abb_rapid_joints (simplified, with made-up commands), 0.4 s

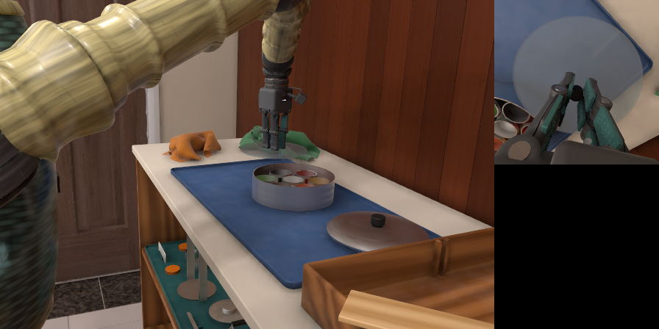R joints 116 -10 52 63 135 69 130, 814 259 92, -1 0 -100, 97 26 -1, 16. Torso joints 521. Camera 67 -747 386, 53 80 -28, 84 -54 3
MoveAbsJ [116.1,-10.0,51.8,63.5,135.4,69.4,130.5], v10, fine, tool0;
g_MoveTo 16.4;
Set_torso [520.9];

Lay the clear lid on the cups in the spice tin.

MoveAbsJ [120.8,-3.5,50.7,75.0,135.1,65.9,131.8], v200, fine, tool0;
g_MoveTo 7.0;
Set_torso [522.1];
